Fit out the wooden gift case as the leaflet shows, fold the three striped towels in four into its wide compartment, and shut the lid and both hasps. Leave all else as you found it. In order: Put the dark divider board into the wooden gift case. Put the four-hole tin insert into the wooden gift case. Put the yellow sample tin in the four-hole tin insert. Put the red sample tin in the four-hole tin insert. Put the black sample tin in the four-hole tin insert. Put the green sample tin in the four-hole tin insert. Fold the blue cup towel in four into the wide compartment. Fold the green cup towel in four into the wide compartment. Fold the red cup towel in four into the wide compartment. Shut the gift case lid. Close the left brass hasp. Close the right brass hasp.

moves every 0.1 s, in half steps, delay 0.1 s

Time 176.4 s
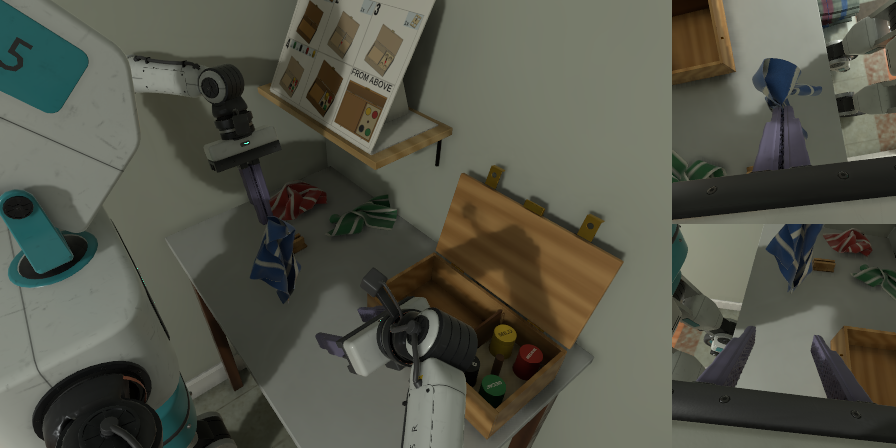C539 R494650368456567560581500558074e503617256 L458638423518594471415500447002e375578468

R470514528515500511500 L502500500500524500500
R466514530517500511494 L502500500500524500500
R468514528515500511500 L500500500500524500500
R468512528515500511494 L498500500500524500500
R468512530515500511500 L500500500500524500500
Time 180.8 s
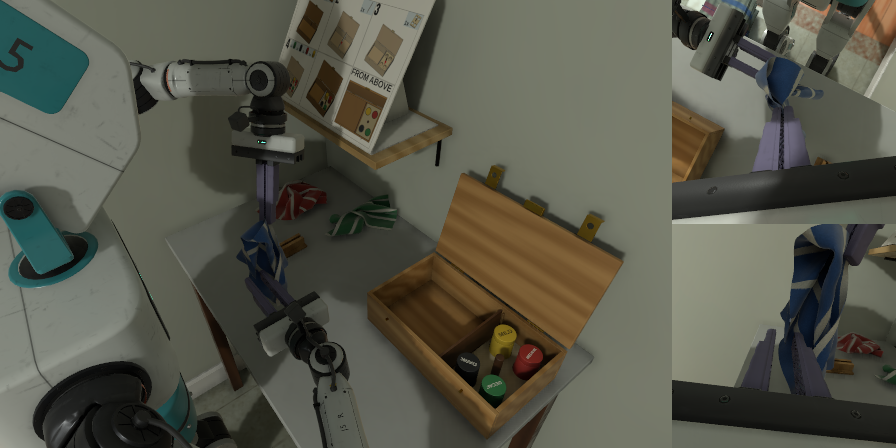C539 R449664410442507581581500558022e501654281 L458638423489594467405500532002e394583466

R491500517
R495502512
R497500508
hold
R500500500
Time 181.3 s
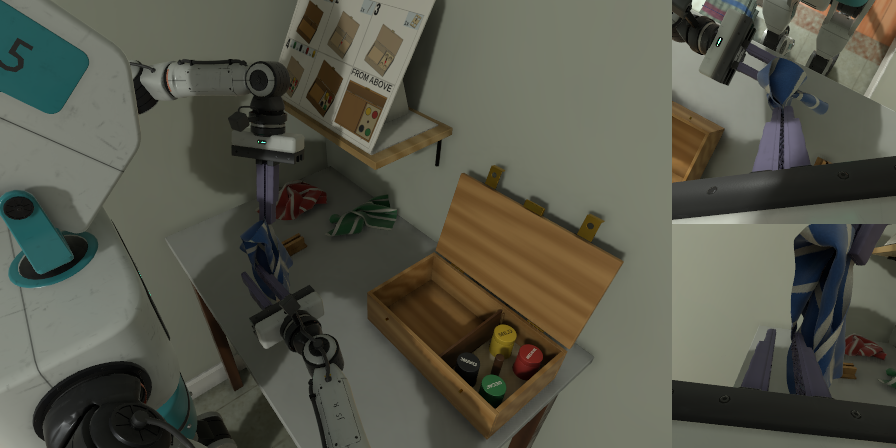C539 R447664414442507581581500558022e502654286 L458638423489594467405500532002e394583466

hold
hold
hold
hold
hold
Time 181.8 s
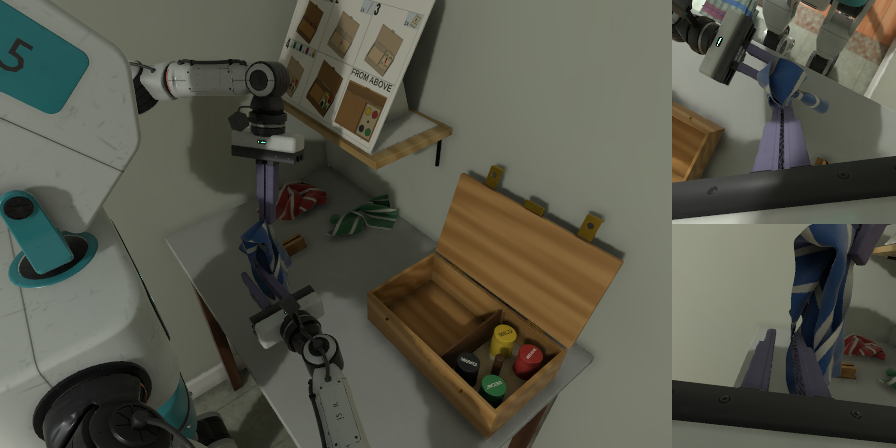C539 R447664414442507581581500558022e502654286 L458638423489594467405500532002e394583466

hold
R498500500
R496498498
R494498496
R494498496
R492498497
R492498497
